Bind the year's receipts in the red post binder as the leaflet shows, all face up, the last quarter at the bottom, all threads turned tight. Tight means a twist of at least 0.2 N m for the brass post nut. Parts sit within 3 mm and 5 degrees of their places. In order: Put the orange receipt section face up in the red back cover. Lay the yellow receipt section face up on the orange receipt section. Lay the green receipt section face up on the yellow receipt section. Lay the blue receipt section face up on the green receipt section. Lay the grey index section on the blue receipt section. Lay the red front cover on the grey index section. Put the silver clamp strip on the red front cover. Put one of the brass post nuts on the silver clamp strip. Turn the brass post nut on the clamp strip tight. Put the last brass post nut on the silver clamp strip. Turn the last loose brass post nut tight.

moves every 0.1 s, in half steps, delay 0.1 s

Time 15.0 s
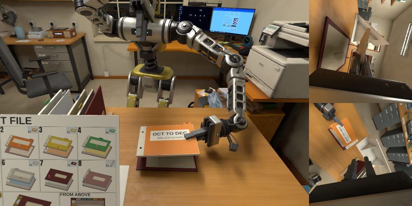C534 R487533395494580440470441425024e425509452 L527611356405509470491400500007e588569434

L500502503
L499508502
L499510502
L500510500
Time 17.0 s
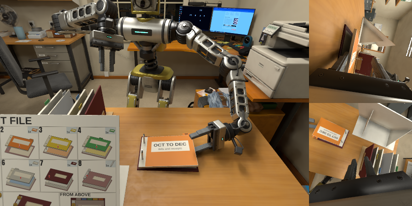C534 R450565391499589455412477458024e393533455 L536619356406515470484401500068e587572433

R417572493510544475500 L545500499
R420570493511542478500 L526500500
R425562493510538482500
R443548494507530485500
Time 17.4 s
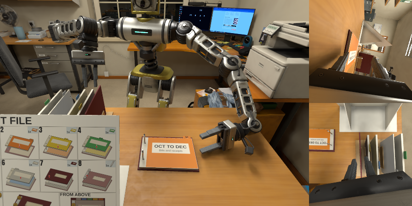C534 R433580390501592462401495486024e383543461 L542619356406515470484401501068e586572433

R461534496505522491500
R480516499504512495500
hold
hold
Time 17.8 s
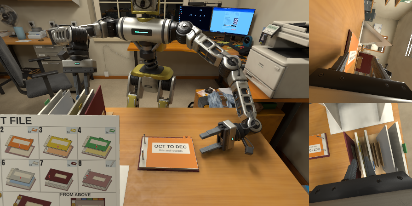C534 R428585389501593465400500496024e381545463 L542619356406515470484401500068e586572433

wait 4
L500502500
hold
hold
hold
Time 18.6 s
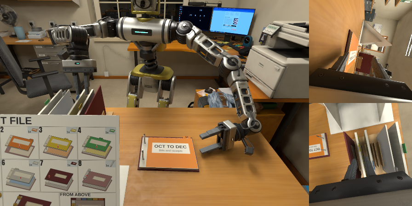C534 R428584389501593464400500496024e381545463 L542619356406515470484401501068e586572433

R500514500
R500528500
R500540500
R500544500
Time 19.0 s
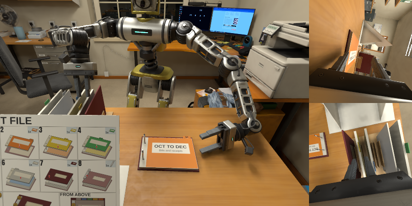C534 R428589389501593465400500496024e381548463 L542619356406515470484401500068e586572433

R500550500
R500548500
R500542500
R502532501498500499476
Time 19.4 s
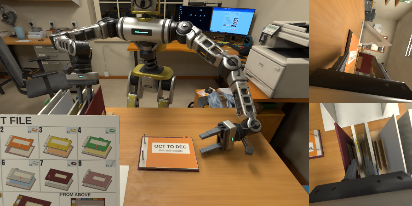C534 R428599389501594465400500496024e381552464 L542619356406515470484401500068e586572433

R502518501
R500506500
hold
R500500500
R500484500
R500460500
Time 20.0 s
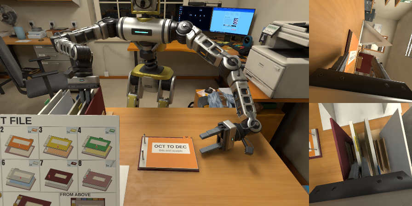C534 R428601389502593464400500496008e381553464 L542619356406515470484401500068e586572433

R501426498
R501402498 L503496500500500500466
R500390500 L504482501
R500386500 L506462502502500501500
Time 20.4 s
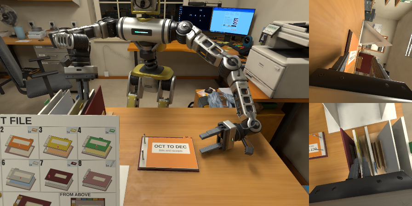C534 R428585389502593464400500496000e381545463 L542619356406515470484401500038e587571434

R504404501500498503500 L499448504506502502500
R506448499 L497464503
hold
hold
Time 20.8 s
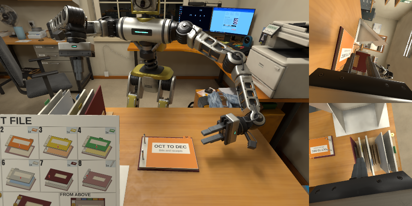C534 R429569389501593464400499495000e383538462 L543611357405515471485401498034e591567435

hold
R500502500500500500522
R500514500
R497532500
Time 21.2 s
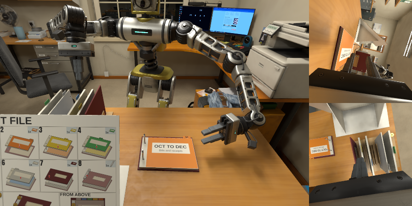C534 R429569389501593464400499495022e383539462 L543611357405515472485401498034e591567435

R496552502
R496564502500502500500
R497558500
R497542500
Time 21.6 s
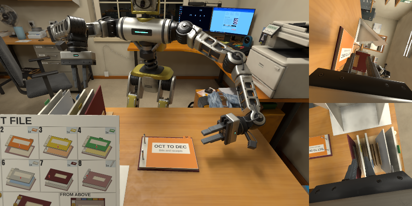C534 R428581389501593464400499496022e382545463 L543611357405515472485401498034e591567435

R499522502
hold
hold
hold
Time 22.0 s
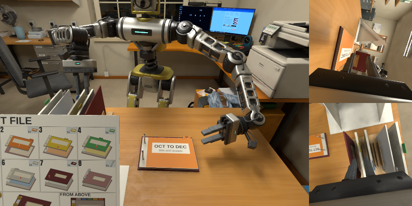C534 R428585389501593464400499496022e381546463 L543611357405515472485401498034e591567435

hold
R500518500
R500538500501500498500
R498556499
R498562499
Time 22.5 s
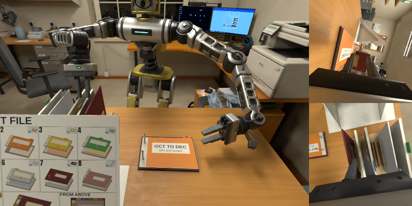C534 R428591389501593465400500496022e381549464 L543611357405515472485401498034e591567435

R500560500
R500546500498500499478
R500526500
hold
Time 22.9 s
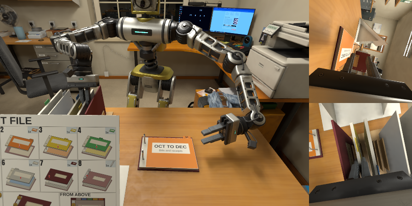C534 R428600389502593464400500496007e381554464 L543611357405515472485401498034e591567435

R502512501
R502510501
R502494501
R500470500
R500430500
R500400500 L502496501
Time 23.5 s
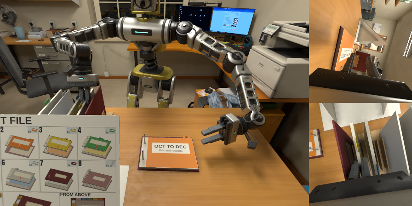C534 R428596389502593464400501496007e381551464 L542611357405515472485401498034e591567435

R500386500 L504482501
R501384498 L506464502502500501500
R508382499499496502500 L499440504509504502500
R517384498498492506500 L488422508517508504500
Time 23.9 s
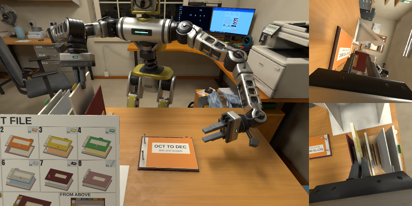C534 R428572389502593464400501496007e383539462 L543606357405515472486401497034e594563437

R535392495494480511500 L464414512533516507500
R557404490492468516500 L444416514546522510500
R580422488489458522500 L432418513553526508500
R594438487487450525500 L430420515556528505500
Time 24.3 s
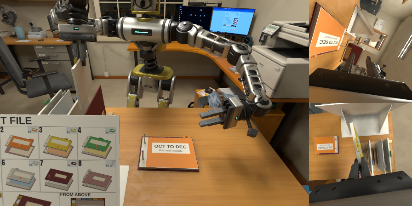C534 R437550388500592461403491478007e393527457 L534588360402514488489404472034e593557434

R604456485486444530500 L429420517557528503500
R608472483485442534500 L430422515558528499500
R611496483485442537500 L435426516555526496500
R609516484486444538500 L442432514548524496500
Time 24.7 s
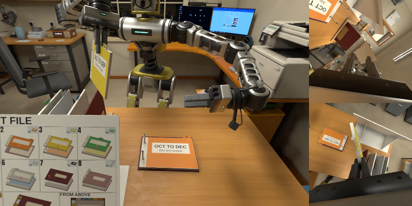C534 R460542385497587450425466444007e408520451 L519571363402513514481423439034e584553424

R604530485488448537500 L455448510536518494500
R594536487489454535500 L469464506525512495500
R573532490493466528500 L486482504513506497500
R549522494495476519500
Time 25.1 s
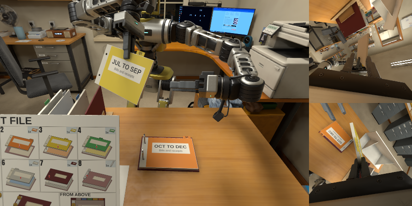C534 R481549382495581442461445426007e423520447 L511561364405511529471441425034e577550419

R524510496498488509500
hold
R499498502500500500500
R499498502
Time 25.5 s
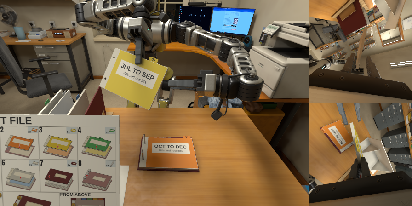C534 R486551382494580440470442424007e426520447 L511561365405511529470441425034e577550419

hold
hold
L487502503e498492496
L474504507
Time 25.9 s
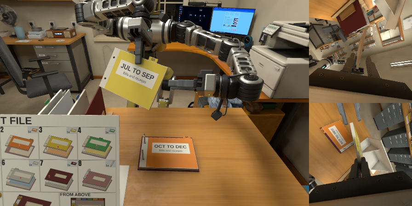C534 R486551382494580440470442424007e426520447 L510561365405511529470441425034e577550419

L460506511
L452508514
L446510515502502501500
L447510513
